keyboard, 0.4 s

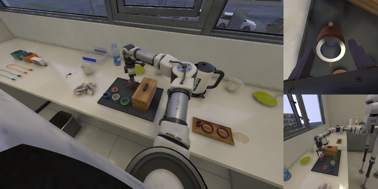R -75 507 591, 0 100 1, 24 1 -97, 65. Base. Camera 600, 0 75 66, 100 0 0

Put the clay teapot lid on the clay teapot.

> a31 r24 s9 e1
